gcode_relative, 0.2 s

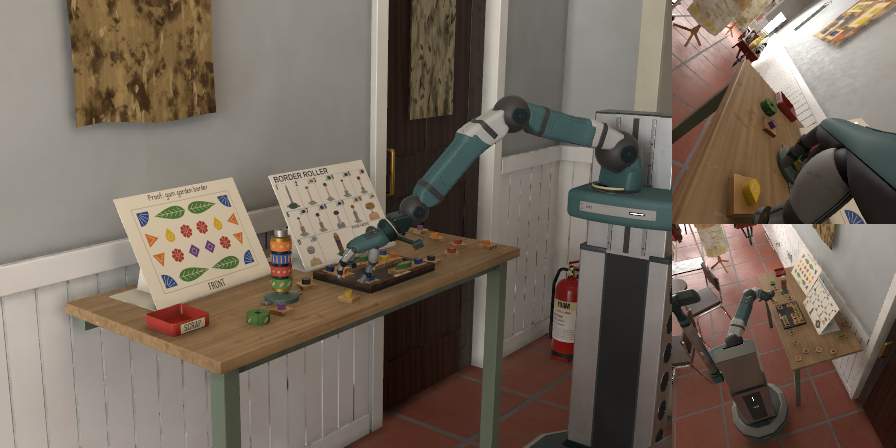R 696 -412 63, 18 -30 -94, 89 -35 29, 35, tips 15 12 124, 15 81 125, 7 43 74. Base. Camera 2266 896 674, -74 -64 -23, -66 76 0

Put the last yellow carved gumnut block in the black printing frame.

G91 G1 X-2.1 Y-0.6 Z0.5 A10.4 B-5.8 C-9.8 S35.7
